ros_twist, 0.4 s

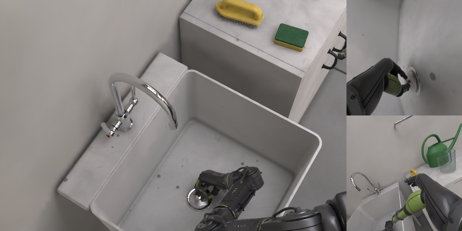R 436 -58 1080, -10 92 -39, 97 18 17, 96, tips 15 -12 123, 21 106 124, 4 106 125, -13 107 122, -28 104 102. L 352 384 577, -32 60 -73, -88 -48 -1, 6, tips 15 -30 124, 16 -59 126, 6 -45 63, -10 -43 57, -22 -42 51. Camera -192 525 2373, 43 -6 -90, -22 -98 -4

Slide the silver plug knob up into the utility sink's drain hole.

right_twist: {linear: {x: 0.000, y: 0.000, z: 0.000}, angular: {x: 0.00, y: 0.00, z: 0.00}}
right_gripper: {position: 0.096}
right_thumb: {thumb_x: 0.000, thumb_y: 0.000, thumb_z: 0.000}
right_index: {index_x: 0.000, index_y: 0.000, index_z: 0.000}
right_middle: {middle_x: 0.000, middle_y: 0.000, middle_z: 0.000}
right_ring: {ring_x: 0.000, ring_y: 0.000, ring_z: 0.000}
right_little: {little_x: 0.000, little_y: 0.000, little_z: 0.000}
left_twist: {linear: {x: 0.003, y: 0.000, z: 0.001}, angular: {x: 0.00, y: 0.00, z: 0.00}}
left_gripper: {position: 0.009}
left_thumb: {thumb_x: -0.003, thumb_y: 0.027, thumb_z: 0.005}
left_index: {index_x: -0.002, index_y: -0.029, index_z: 0.007}
left_middle: {middle_x: 0.000, middle_y: 0.000, middle_z: 0.000}
left_ring: {ring_x: 0.000, ring_y: 0.000, ring_z: -0.002}
left_little: {little_x: 0.000, little_y: 0.000, little_z: 0.000}
